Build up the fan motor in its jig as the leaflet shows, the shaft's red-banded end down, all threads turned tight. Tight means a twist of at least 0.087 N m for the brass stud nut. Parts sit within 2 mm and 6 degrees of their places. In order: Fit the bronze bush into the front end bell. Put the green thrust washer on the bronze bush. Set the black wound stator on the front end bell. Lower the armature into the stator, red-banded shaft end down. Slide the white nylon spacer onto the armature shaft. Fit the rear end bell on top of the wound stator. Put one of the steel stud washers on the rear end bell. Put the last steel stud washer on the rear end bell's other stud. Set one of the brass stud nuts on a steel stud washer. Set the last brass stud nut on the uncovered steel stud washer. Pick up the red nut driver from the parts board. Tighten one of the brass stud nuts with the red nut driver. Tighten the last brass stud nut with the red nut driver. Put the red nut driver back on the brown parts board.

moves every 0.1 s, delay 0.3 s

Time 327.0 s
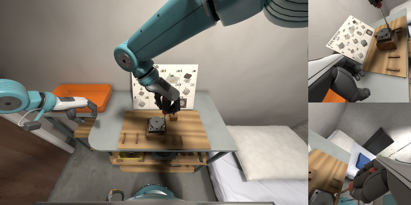C546 R513576316500600501593501463018t516529624i524561625m506561624e538493287 L430593319500600500433500426031t515476624i524430625m506430625e364538250 E500547

R500499501501443501500e540511516
R499499502501443501500e538505508
R499499502501444500500
R500500501501444500500
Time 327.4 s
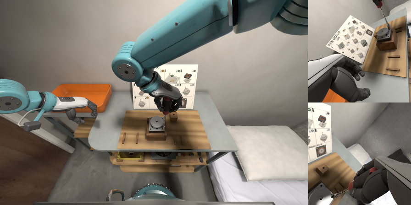C546 R513577316500600499599500516018t516529624i524561625m506561624e548496292 L430593319500600500433500426031t515476624i524430625m506430625e364538250 E500547

R500500501500443501500
R500500501500443501500e554505494
R500499501500444500500
R500499500500444500500e556514489
